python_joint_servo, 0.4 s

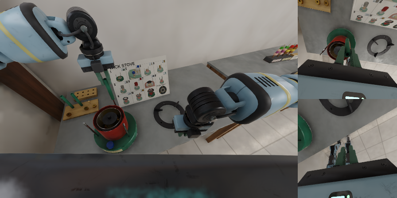R joints 108 41 -99 139 -96 83 -86, 295 -142 202, 2 1 -100, 6 -100 -1, 12. L joints 118 40 -89 100 -80 97 78, 476 192 329, -1 1 -100, 30 -96 -1, 17. Torso joints 481. Base. Camera 137 1 618, 64 0 -77, 1 -100 0
right.servo_j([1.889, 0.721, -1.732, 2.425, -1.673, 1.454, -1.493])
right.gripper.move(0.012)
left.servo_j([2.057, 0.696, -1.561, 1.745, -1.389, 1.690, 1.361])
left.gripper.move(0.017)
torso.move(0.481)
base.move(0.000, 0.000, 0.000)

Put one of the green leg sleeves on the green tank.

left.servo_j([2.037, 0.700, -1.569, 1.755, -1.407, 1.672, 1.364])
left.gripper.move(0.009)
